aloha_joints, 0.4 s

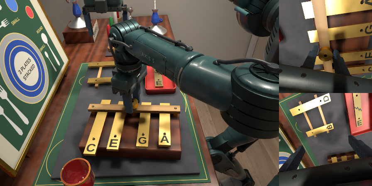R joints 119 40 -112 70 -69 96 -48, 546 -300 221, 1 0 -100, -96 27 -1, 110. L joints 96 -3 -93 61 96 -89 -152, 509 -66 96, 1 0 -100, 59 81 0, 37. Torso joints 263. Base. Camera 543 380 504, -10 -76 -64, -98 17 -6
[1.670, -0.046, -1.632, 1.072, 1.684, -1.558, -2.655, 0.34, 2.083, 0.706, -1.948, 1.222, -1.206, 1.667, -0.835, 1.00, 0.263, 0.000, 0.000, 0.000]

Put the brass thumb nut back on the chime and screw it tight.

[1.683, -0.045, -1.655, 1.075, 1.705, -1.541, -1.789, 0.37, 2.083, 0.706, -1.948, 1.222, -1.206, 1.667, -0.835, 1.00, 0.263, 0.000, 0.000, 0.000]
